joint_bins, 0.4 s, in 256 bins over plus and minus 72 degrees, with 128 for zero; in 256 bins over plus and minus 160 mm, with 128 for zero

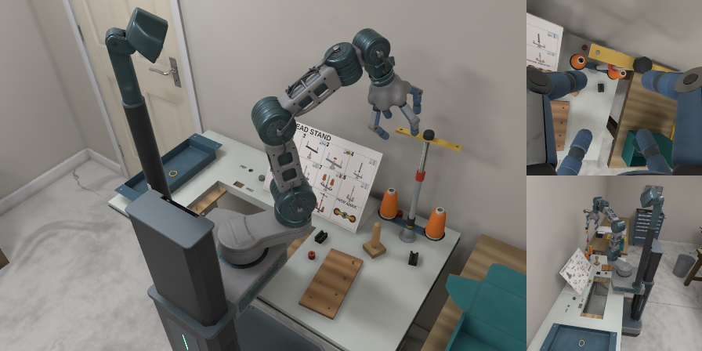R joints 35 3 -17 84 -3 89 82, 446 -285 501, 33 -26 -91, -46 -88 8, 90, tips 0 -54 157, 55 0 157, 0 54 158, -54 0 157. Torso joints 578. Base. Camera -571 -647 1206, 58 50 -65, 60 -79 -7

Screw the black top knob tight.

137 124 103 154 107 118 98 143 128 128 128 128 128 128 128 128 128 128 128 128 128 128 128 128
